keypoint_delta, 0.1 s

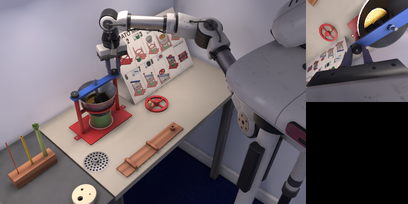R -161 758 1063, 0 100 0, -90 0 -44, 28. Base. Camera 1802, 0 66 75, 100 0 0

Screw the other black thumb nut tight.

R501500499477500478523500522 B500500500
